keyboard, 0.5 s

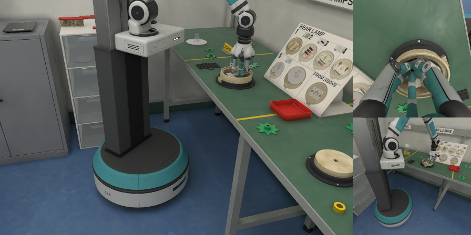R 307 532 1313, 1 100 0, -34 0 94, 9, tips 0 -13 147, 12 -4 147, 7 10 147, -7 10 147, -12 -4 147. Base. Camera 1387, 1 51 86, 100 -2 0

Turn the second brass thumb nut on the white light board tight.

> f6 q26 x2
